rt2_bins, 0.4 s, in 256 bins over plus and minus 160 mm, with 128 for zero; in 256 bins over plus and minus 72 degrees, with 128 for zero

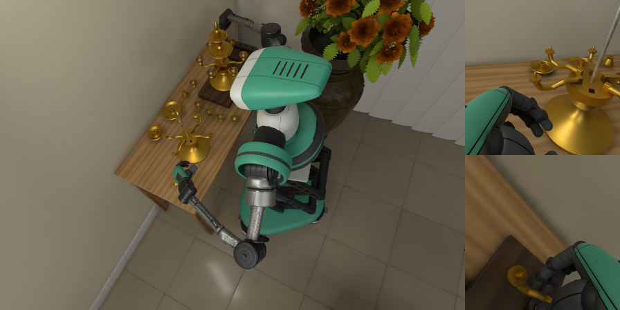R 500 -695 786, -29 -17 -94, 94 -23 -25, 6, tips 15 36 124, 24 57 126, 7 57 125, -10 40 58, -21 40 53. L 412 164 836, -12 -67 -73, -97 22 -4, 24, tips 14 -27 124, 24 -66 125, 7 -66 125, -10 -40 66, -22 -40 60. Base. Camera -24 602 2022, 20 -41 -89, -96 -27 -9

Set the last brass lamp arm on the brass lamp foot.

0 142 143 178 134 130 135 255 128 128 128 128 128 128 128 128 128 127 129 127 128 128 128 128 128 128 128 128 128 191 128 128 128 128 128 128 128 128 128 128 128 128 128 128 128 128 128 128
